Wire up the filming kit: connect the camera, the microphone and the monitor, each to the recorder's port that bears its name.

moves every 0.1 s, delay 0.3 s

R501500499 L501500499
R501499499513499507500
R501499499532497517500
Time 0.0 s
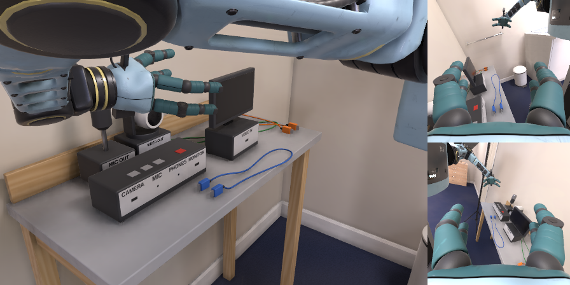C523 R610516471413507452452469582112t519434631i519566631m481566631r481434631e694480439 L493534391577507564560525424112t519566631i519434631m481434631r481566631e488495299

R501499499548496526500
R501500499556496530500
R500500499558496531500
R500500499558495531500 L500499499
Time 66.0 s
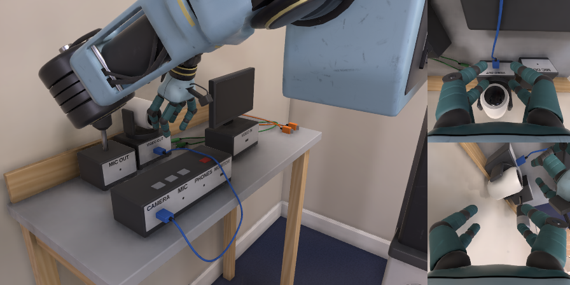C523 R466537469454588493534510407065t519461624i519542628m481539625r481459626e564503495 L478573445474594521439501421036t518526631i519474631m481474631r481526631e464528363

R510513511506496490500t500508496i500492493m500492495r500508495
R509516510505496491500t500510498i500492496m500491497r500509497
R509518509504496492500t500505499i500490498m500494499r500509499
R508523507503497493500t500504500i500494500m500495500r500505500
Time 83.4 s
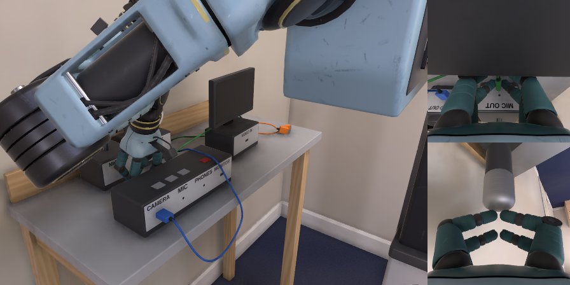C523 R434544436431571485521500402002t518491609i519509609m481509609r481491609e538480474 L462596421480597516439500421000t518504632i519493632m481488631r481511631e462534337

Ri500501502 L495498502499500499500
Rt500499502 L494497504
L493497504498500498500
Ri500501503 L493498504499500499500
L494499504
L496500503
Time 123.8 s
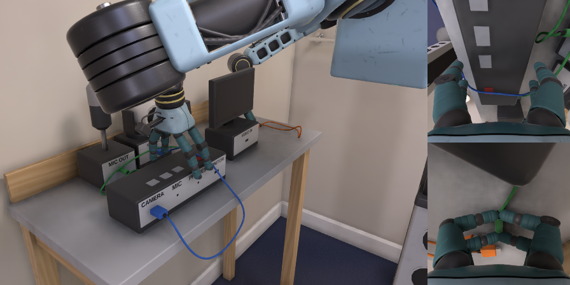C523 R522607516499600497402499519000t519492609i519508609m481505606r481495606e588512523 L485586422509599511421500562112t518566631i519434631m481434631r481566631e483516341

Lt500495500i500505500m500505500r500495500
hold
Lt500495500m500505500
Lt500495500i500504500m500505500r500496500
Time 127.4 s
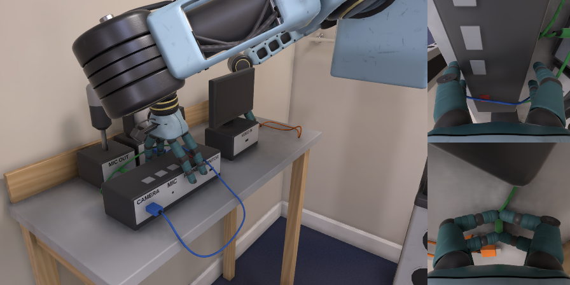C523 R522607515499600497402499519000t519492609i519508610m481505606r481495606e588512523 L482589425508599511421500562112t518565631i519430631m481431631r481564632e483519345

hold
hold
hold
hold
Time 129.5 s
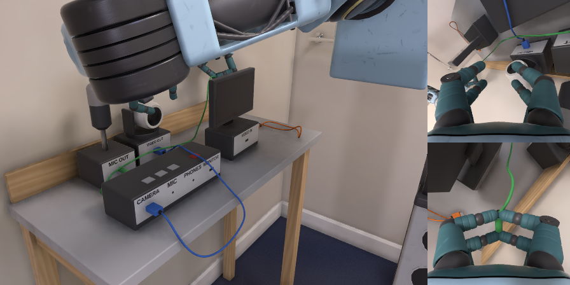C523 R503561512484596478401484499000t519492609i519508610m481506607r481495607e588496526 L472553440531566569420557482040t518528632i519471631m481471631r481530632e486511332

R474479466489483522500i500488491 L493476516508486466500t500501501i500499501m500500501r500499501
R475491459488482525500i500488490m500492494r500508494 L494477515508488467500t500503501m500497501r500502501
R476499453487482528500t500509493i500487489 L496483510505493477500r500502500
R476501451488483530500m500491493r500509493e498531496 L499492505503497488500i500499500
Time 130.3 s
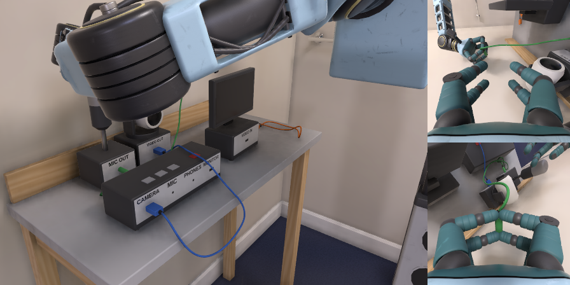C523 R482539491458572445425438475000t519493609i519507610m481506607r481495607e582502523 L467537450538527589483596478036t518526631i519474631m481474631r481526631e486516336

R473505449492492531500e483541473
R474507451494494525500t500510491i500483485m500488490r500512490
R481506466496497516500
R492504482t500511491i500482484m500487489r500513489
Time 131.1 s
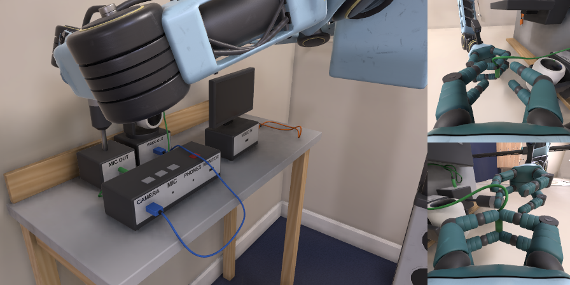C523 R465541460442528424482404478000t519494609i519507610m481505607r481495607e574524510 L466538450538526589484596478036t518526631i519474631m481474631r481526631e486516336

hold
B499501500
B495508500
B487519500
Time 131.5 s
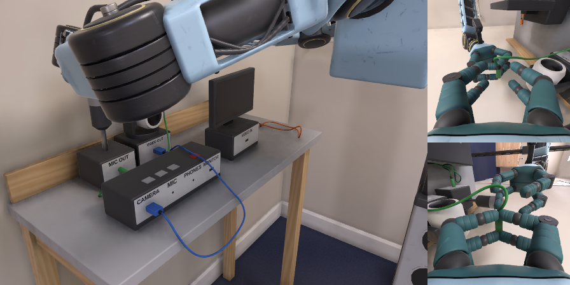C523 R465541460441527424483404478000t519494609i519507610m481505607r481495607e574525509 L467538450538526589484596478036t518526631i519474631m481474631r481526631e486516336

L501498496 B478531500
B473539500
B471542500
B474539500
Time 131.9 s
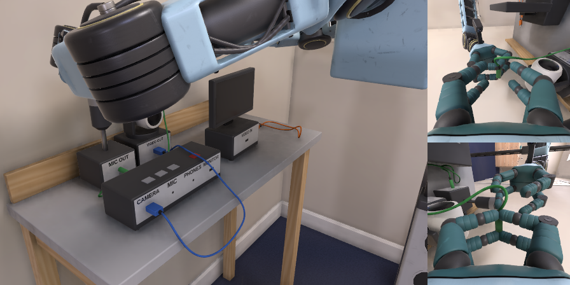C523 R465541457441527424484404479000t519493609i519507610m481505607r481495607e574525505 L467538447538527589484596478036t518526631i519474631m481474631r481526631e486516331

B480530500
B488517500
hold
hold
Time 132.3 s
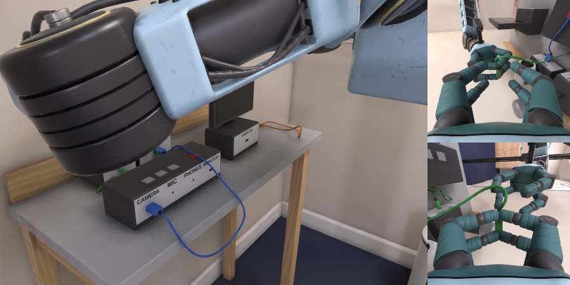C523 R464541433441528424484404478000t519493609i519507610m481505607r481495607e573525484 L466537423538526589484596479036t518526631i519474631m481474631r481526631e485516310

hold
hold
hold
hold
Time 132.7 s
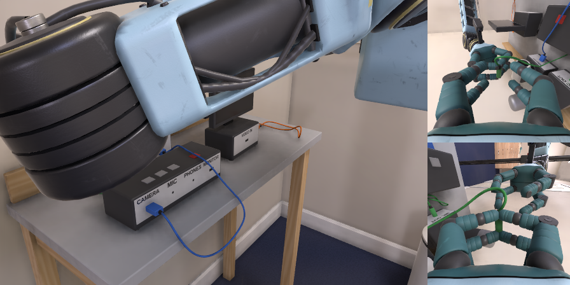C523 R464541430441527424483404478000t519493609i519507610m481505607r481495607e573525478 L465537420538526589484596478036t518526631i519474631m481474631r481526631e484516305

hold
hold
hold
hold
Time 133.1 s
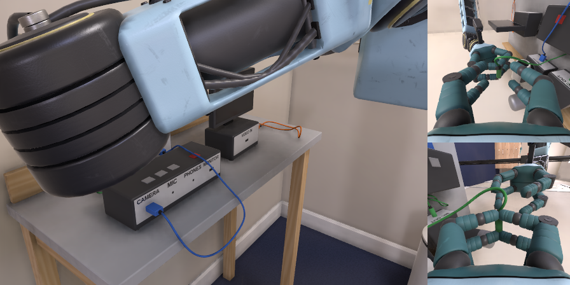C523 R464541429441528424483404478000t519493609i519507610m481505607r481495607e573525479 L465537419538526589484596478036t518526631i519474631m481474631r481526631e485516305

hold
hold
hold
L505502508500501501500
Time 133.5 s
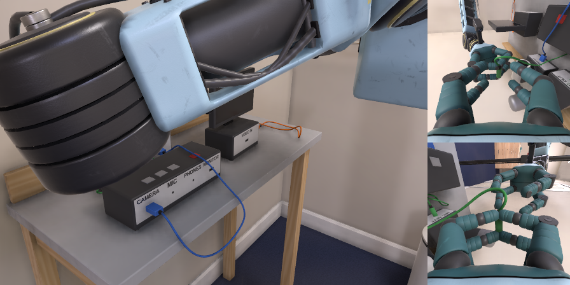C523 R464541429441527424483404478000t519493609i519507610m481505607r481495607e573525478 L465537419538526589484596478036t518526631i519474631m481474631r481526631e485516305

L509504515500502502500
L511505518
L510505517
L509505515500500501500
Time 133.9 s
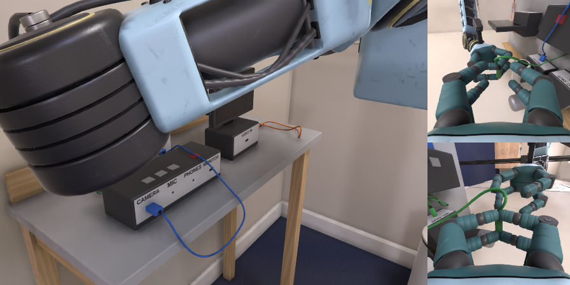C523 R464541429441527424483404478000t519493609i519507610m481505607r481495607e573525478 L465538420538526589484596478036t518526631i519474631m481474631r481526631e484516305

L508503513
L506502508
hold
hold
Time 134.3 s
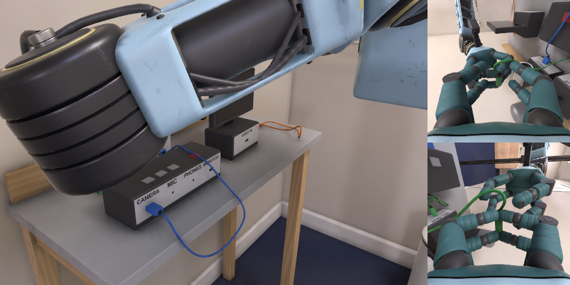C523 R464541429441527424483404478000t519493609i519507610m481505607r481495607e573525479 L468540426539527588482596479036t518526631i519474631m481474631r481526631e483519310

Lt500494500i500505500m500505500r500495500
hold
Li500505500m500505500
Lt500494500i500505500m500505500r500495500
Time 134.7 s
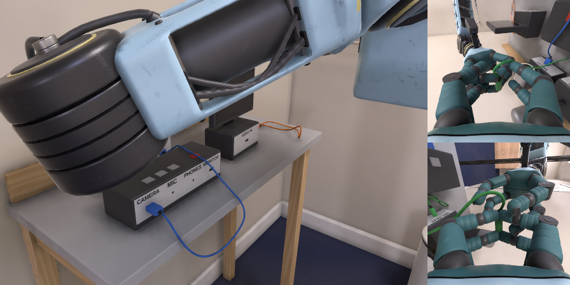C523 R464541429441527424484404478000t519493609i519507610m481505607r481495607e573525479 L470540428539527588482596479036t518526631i519474631m481474631r481526631e483520311

Lt500494500i500505500m500505500r500495500
Lt500494500i500505500m500505500r500495500
Lt500494500i500505500m500505500r500495500
Lt500494500i500505500m500505500r500495500
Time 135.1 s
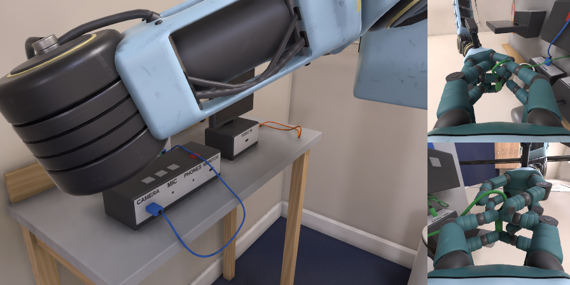C523 R464541429441527424483404478000t519493609i519507610m481505607r481495607e573525478 L470540428539527588482596479024t518519631i519479631m481479631r481521631e483520311

Lt500494500i500505500m500505500r500495500
Lt500494500i500505500m500505500r500495500
Lt500494500i500505500m500505500r500495500
Lt500494500i500505500m500501500r500501500
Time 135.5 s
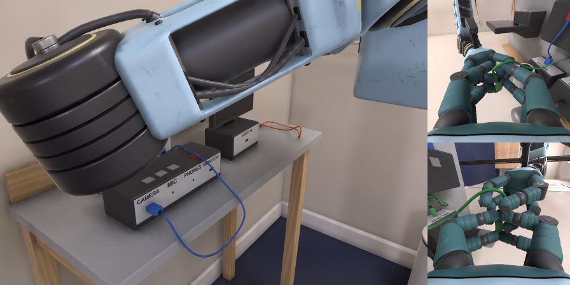C523 R464541429441527424483404478000t519493609i519507610m481505607r481495607e573525478 L470540428539527588482596479011t518512631i519485631m481485631r481515631e483520311

Lt500494500i500505500
Li500506499m500500499r500500499
Li500507499
Li500508499
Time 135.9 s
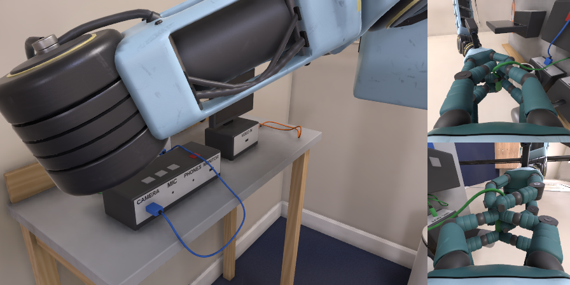C523 R464541429441527424483404478000t519493609i519507610m481505607r481495607e573525478 L470540428539527588482596479000t518505632i519490631m481487632r481513632e483520311

Li500508499
Lt500496498i500506498m500502499
Lt500492496i500511494m500508497r500493497
Lt500488494i500517491m500514495r500487495
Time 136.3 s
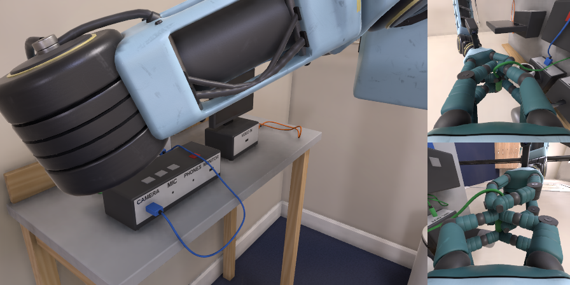C523 R464541429441527424484404478000t519493609i519507610m481505607r481495607e573525478 L470540428539527588482596479000t518504633i519491633m481487631r481513631e483520311

Lt500486493i500521489m500517493r500483493
Lt500486493
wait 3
Rt500507494i500489490m500492494r500508494 Lr500485493
Rt500499498i500499496m500501499r500499499
Rt500493499i500507499m500509501r500491501
Rt500491500i500509500m500510502r500490502
Rt500491501i500510501m500512504r500489504 L501499500
Rt500496501
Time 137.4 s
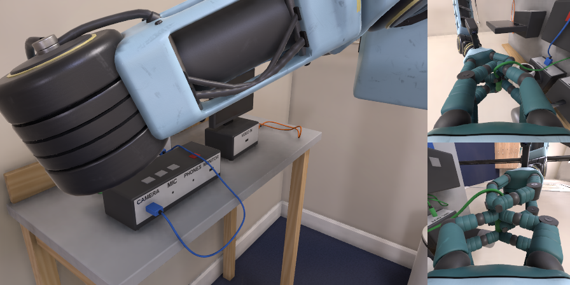C523 R464541429441527424483404478000t519493609i519507609m481506607r481494607e573525478 L470540428539527588482596479000t518502632i519492633m481489631r481511630e483520311

Ri500502500m500502501r500498501
R503499501t500501500i500499500
R510496510
R518493520501500501500
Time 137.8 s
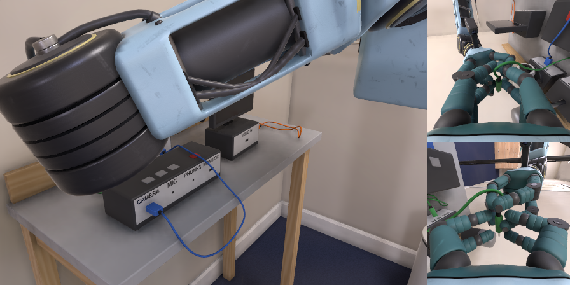C523 R464541429441527424483404478016t519484609i519516609m481517610r481484610e573525478 L469540428539527588482596479000t518502632i519492633m481489631r481511630e483520311

R521495522505499502500
R518501517510497504500t500505500i500495500m500495500r500505500 L502497501
R511511505518494507500 L502479499498500501500
R505521494526491510500t500505500i500495500m500495500r500505500 L502459497496500503500
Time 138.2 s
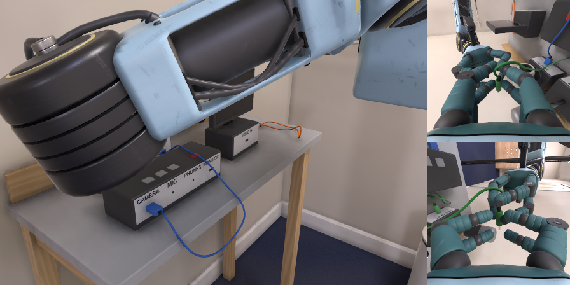C523 R467540433440528425484404477014t519485609i519515609m481516609r481484610e576525481 L469540428539527588482596479000t518502632i519492633m481489631r481511630e483520311

R501528486531489512500t500502498i500496497m500495497r500505497e490492498 L504455494490500508500
R499531482533487512500t500501500i500499500m500498500r500502500e486490496 L506464490484499514500
R499532482533485512500r500501500e483489494 L507478487478498519500
R498532482533484511500 L507488485474498523500
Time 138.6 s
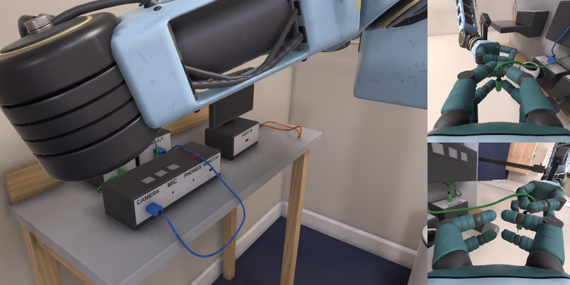C523 R471545435443540428495411455004t519490609i519510609m481511609r481489609e579523484 L470532428538531587480595476000t518502632i519492633m481489631r481511630e482517310

R498532482533483510500 L508494484471498525500
R498532482532481509500 L508498483470498525500e490475517
R498532482532480507500 L509504483471498523500
R498532482531479507500 L511513483473498521500
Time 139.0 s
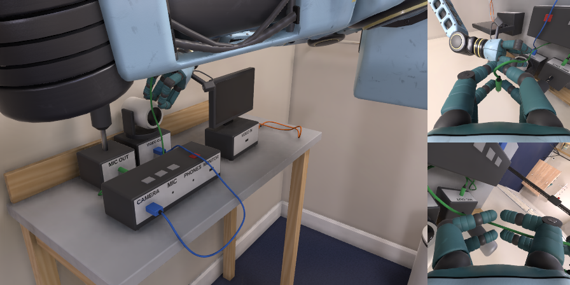C523 R470557429448558438519437425003t519490609i519510609m481509609r481491609e574520482 L472525423526561575460578451000t518502632i519492633m481489631r481511630e480506309

R498532481530478506500 L515529482478499517500
R498532482529477504500 L519545481483500514500
R498530484525479503500e476493472 L522558479487500510500
R499527487520483502500 L524565479489500508500
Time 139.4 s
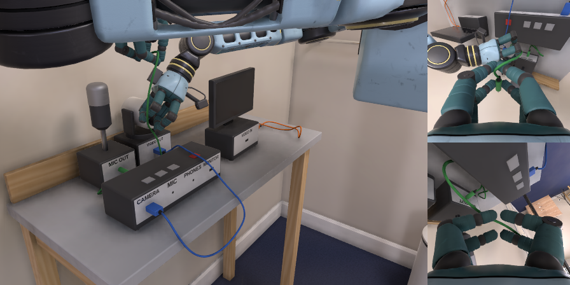C523 R469569422455575451545471415003t519490609i519510609m481510609r481491609e566518476 L474529416504586550445544429000t518502632i519492633m481489631r481511630e477499314

R500524492513489501500 L524568479490500507500
R501521496 L525569479490500507500
R502516499503498500500 L525569479491500507500
R502511500 L525568479491500507500
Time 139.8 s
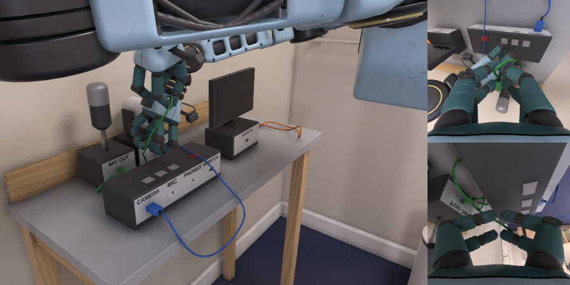C523 R468580417463585464565497424003t519490609i519510609m481509609r481491609e558516467 L481550409493593535441525423000t518502632i519492633m481489631r481511630e477502313

R502507500 L525567480491500507500
L523564481491500506500
L517557486493500505500e504523513
Rt500499502i500501502 L511547490495500504500
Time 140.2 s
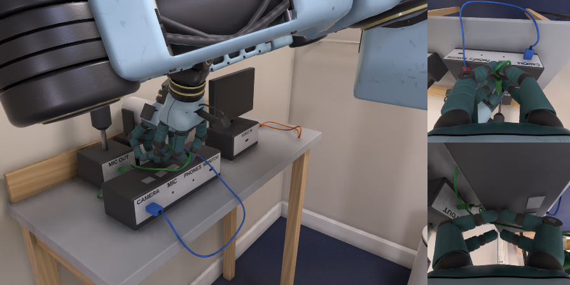C523 R468585417464587466568500427002t519491608i519509608m481509609r481491609e556518463 L489574401485596525439511421000t518502632i519492633m481489631r481511630e478510314

L506530495
Rt500499503i500501503
hold
L501500500
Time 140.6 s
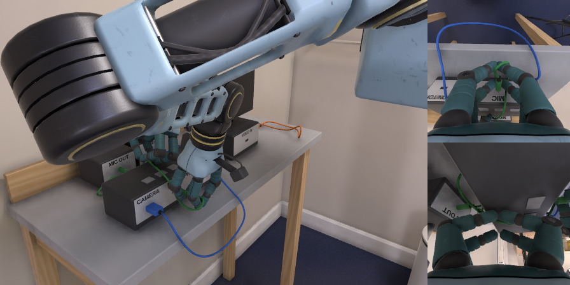C523 R468585416464587467568500427002t519491608i519509607m481509609r481491609e556518463 L494594396479596517439501421000t518502632i519492633m481489631r481511630e480519318

Rt500498503i500502503
Ri500502503
hold
Ri500502504
hold
Rt500498503
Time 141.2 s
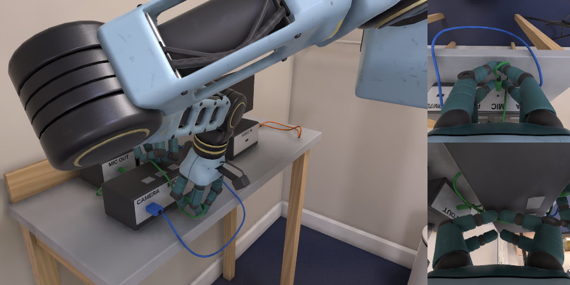C523 R468585417464587467568500427002t518491608i519509608m481509609r481491609e556517462 L495596396479596517439500421000t518502632i519492633m481489631r481511630e480520319

Ri500503504
Rt501498503
L500499502499500499500
Ri500504505 L498498504498499498500
L496497505497499497500
Rt500497503 L495496506
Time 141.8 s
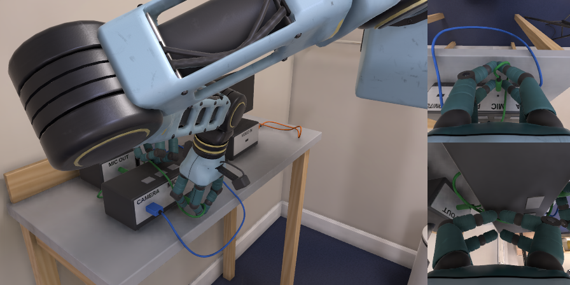C523 R468585417464587467568500427001t518491609i519508608m481509609r481491609e556517462 L495596396479596517439500421000t518502632i519492633m481489631r481511630e480520319

Rt500496503 L494497506499499498500
Ri500505504 L495498505
Ri500505505 L496500504
L498500503
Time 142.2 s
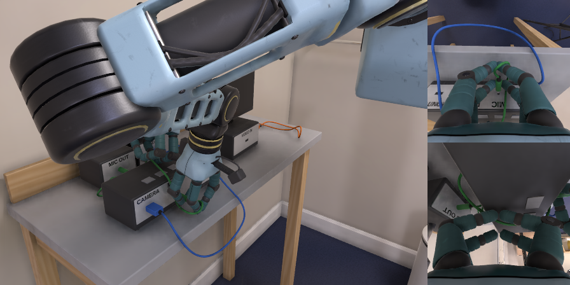C523 R468585417464587467568500426001t518491609i519509609m481509609r481491609e556517462 L493595397481597514440500420000t518502632i519492633m481489631r481511630e480520321

hold
Ri500506505
Rt500496504
hold
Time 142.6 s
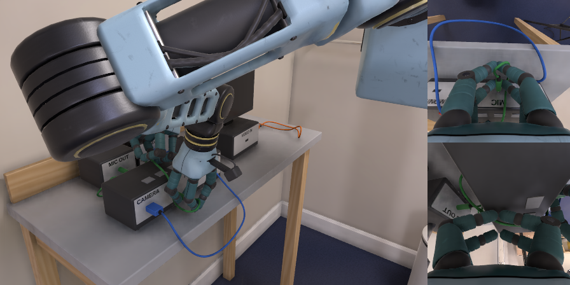C523 R468585417464587467568500426001t518491609i519508609m481509609r481491609e556517462 L492595398482597513441500420000t518502632i519492633m481489631r481511630e479520321

Rt500495504 L498500502t500483490i500527484m500522488r500479489
Ri500507505 L495500504t500480488i500531481m500527485r500474486
L492499507t500479487i500531480m500527484r500474485
L490499508
Rt500495504 L490499508
Ri500507505 L492499507500500501500
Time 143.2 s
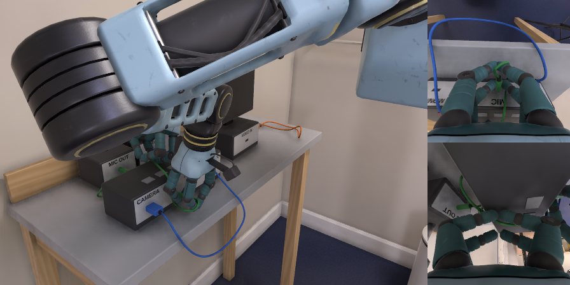C523 R468585417464587467568500427001t519491609i519508609m481509609r481491609e556517462 L491595399482597513440500420000t518502632i519492632m481489631r481511630e479520322

Ri500507505
Ri500507505
hold
hold
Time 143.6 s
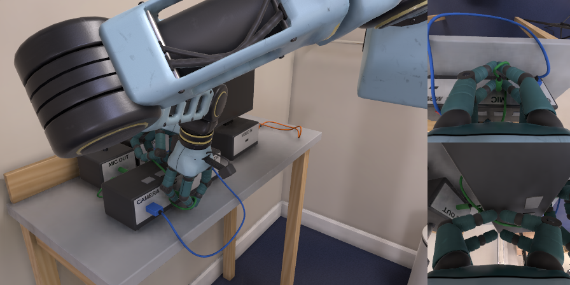C523 R468585416464587467568500427003t519490609i519509609m481509609r481491609e556517462 L490595400483598513440500420000t518501632i519492632m481490630r481511630e479520323

L497499503
L499499501500500500500
L501500500
L502500499
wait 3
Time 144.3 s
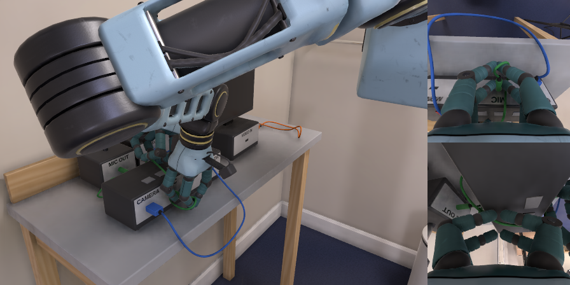C523 R468585416464587467568500427004t519490609i519510609m481509609r481491609e556517462 L490595400482598513440500420000t518501632i519492632m481490630r481511630e479520323

R501500501i500505505 Lt500484489i500528482m500523487r500477487
R501495501 Lt500498496i500512492m500510495r500490495
R501490500 L502499500t500515500i500492498m500494500r500506500
R501487499t500498502i500503503 Lt501518500i500485499m500488501r500511501
R502488499t500502498i500498499 Lt501521501i500484501m500486501r500512501
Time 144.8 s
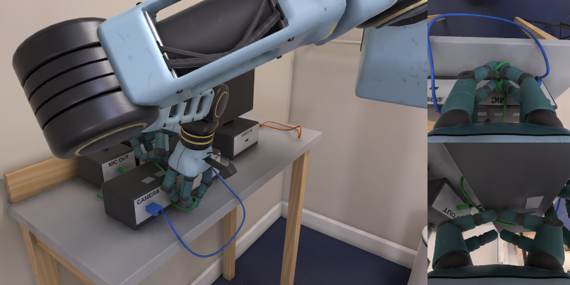C523 R468585417464587467568500426005t519490609i519511609m481509609r481491609e556517463 L490595400482598513440500420000t518502631i519492632m481490630r481511630e479520323

R502493500t500504497i500495496 Lt501517500i500489501m500490501r500510501
Lt500513499m500496500r500507500
R502496500t500502498 L501498499
R504480503 L500490498t500505500i500502500m500502500r500500499
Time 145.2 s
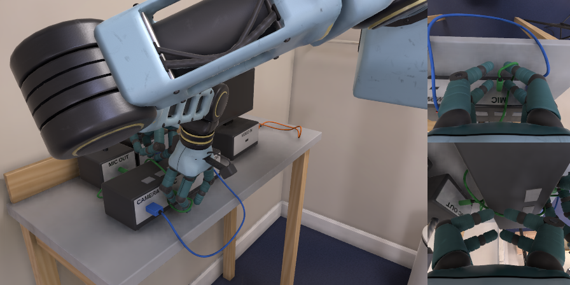C523 R468582417464587467568500426012t519487612i519515613m481509609r481491609e556516464 L490595400482598513440500420020t519518631i519482631m481481631r481520631e479520322

R508460508i500499499 L500479498t500495500i500509498m500509498r500490498
R512444514 L501469498t500487498i500519494m500518494r500480495
R516435518e514468529 L502462499t500482495i500526488m500526488r500472489
R518431520e516466528 L502454500t500488496i500518492m500518492r500481493
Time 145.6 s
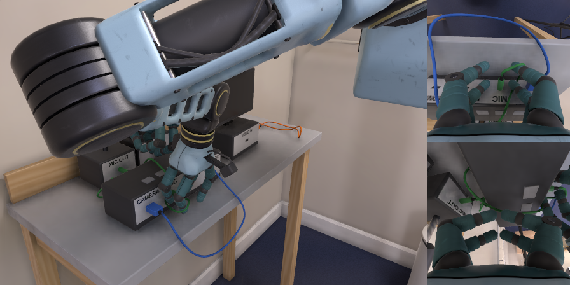C523 R468579417464587466568500426004t519490609i519510610m481509609r481491609e557515466 L490594400482598513440500420034t519527630i519477631m481477631r481526631e479519322

R518433520e516467524 L501453501t500508503i500484504m500485504r500514504
R513453515 L501465501m500482506
R507476508
hold
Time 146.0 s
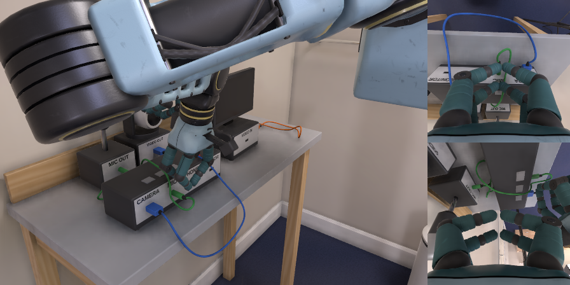C523 R472558423463587467567500426003t519490609i519510609m481509609r481491609e561504476 L490581399482598513441500420000t519511626i519499624m481495625r481506625e478515320

R501498500 Li500496501
hold
L501499500
hold
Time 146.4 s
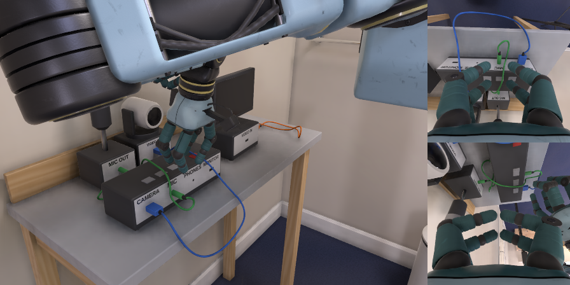C523 R475546427464587466568500426003t519490609i519510609m481509609r481491609e564499479 L490573400482598513440500420028t518523631i519479630m481478631r481522631e477512320

hold
R502499501
hold
hold
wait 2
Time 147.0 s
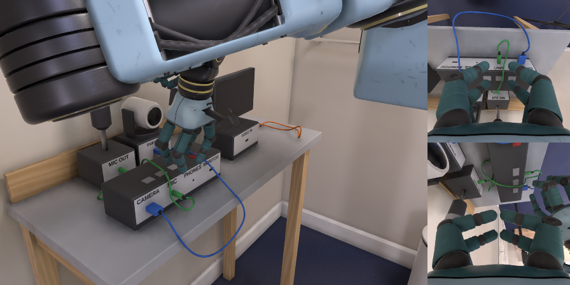C523 R475546427464587466568500426003t519490609i519510609m481509609r481491609e564499479 L490573400482598513440500420030t518523631i519477631m481477631r481523631e477512320

Rt500494508i500506508m500506508r500494508
Rt500478520i500523520m500523520r500477520
Rt500458522i500543522m500544522r500456522
Rt500452513i500546515m500546515r500454515
Rm500534505
Rt500482499i500522499m500522499r500478499
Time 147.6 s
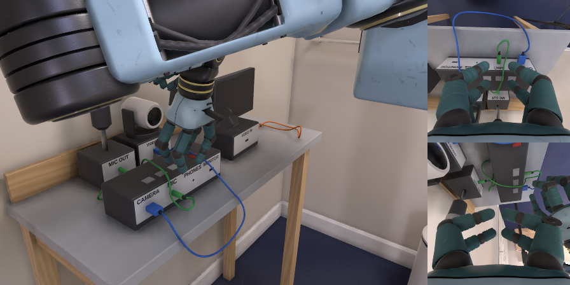C523 R475546427464587466568500426016t519483618i519515617m481515617r481485617e564499480 L490573400482598513440500420030t518523631i519477631m481477631r481523631e477512320

Rt500494499
hold
B501499500
B505492500
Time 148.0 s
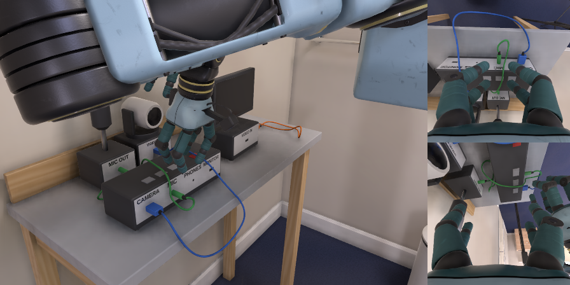C523 R475546427464587466568500426108t519436632i519560632m481560632r481440632e564499480 L490573400482598513440500420030t518523631i519477631m481477631r481523631e477512320

B512479500
B519467500
L503500506499500500500 B523461499
B523462499
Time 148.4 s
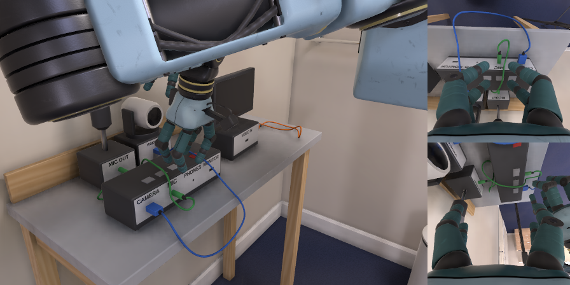C523 R475546427464587467568500426112t519434631i519566631m481566631r481434631e564499481 L490573401483598513440500420030t518523631i519477631m481477631r481523631e477512322

B518470500
L500499494 B510484500
hold
hold
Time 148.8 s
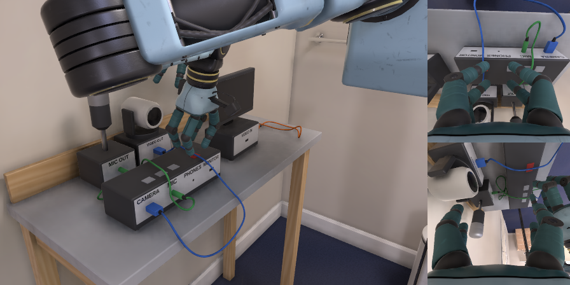C523 R478546448464587466567499426112t519434631i519566631m481566631r481433631e567499499 L493573421483598512440499420030t518523631i519477631m481477631r481523631e479512341

hold
hold
hold
hold
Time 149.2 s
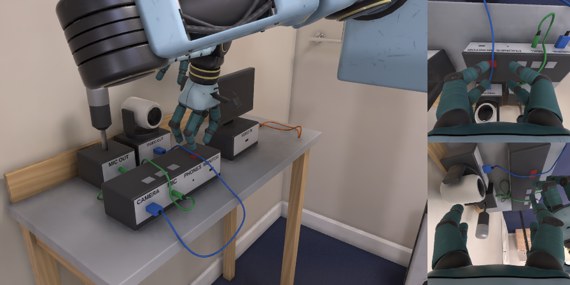C523 R478546450464587466568500426112t519434631i519566631m481566631r481433631e567499504 L493573424483598513440500420030t518523631i519477631m481477631r481523631e480512344

hold
hold
hold
hold
